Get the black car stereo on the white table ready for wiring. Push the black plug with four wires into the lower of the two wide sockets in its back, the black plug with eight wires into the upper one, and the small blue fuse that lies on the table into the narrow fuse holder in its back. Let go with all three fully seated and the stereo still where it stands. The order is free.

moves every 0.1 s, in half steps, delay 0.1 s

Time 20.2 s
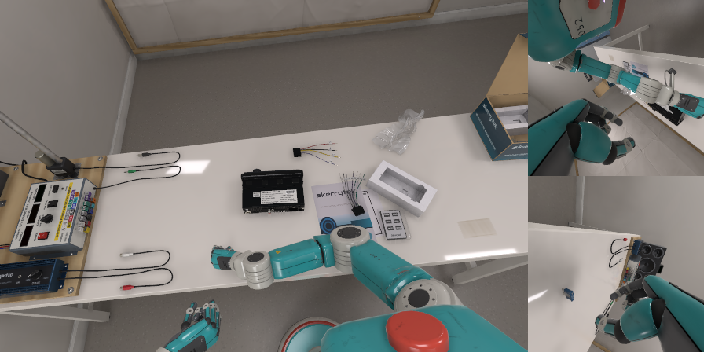C561 R460687297480570569404500472014t510515582i510547583m504529549r493526544l486526539e537662289 L467629259482553583402487487010t509483582i510455583m504471549r494473544l486475540e454618179

R503516500e498534497 L504518499e494536509
Re498516494 Le496518508
L504500499
hold
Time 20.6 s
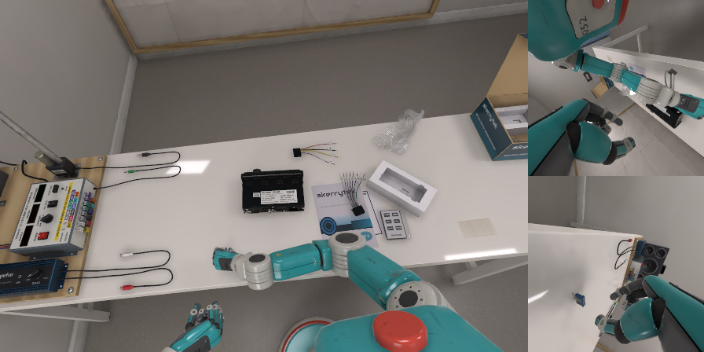C561 R460691297480570569404500473014t510515582i510547583m504529549r493526544l486526539e537669289 L467633259482553583402487487010t509483582i510455583m504471549r494473544l486475540e453626180

hold
R504516502
R503530508
R504536509
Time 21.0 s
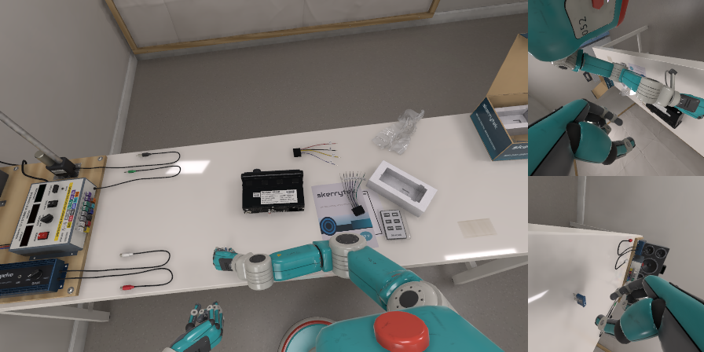C561 R460692297480570569404500473014t510515582i510547583m504529549r493526544l486526539e537670288 L467633259482553583402487487010t509483582i510455583m504471549r494473544l486475540e453626180

R503534508
R502526506
R502518503
hold
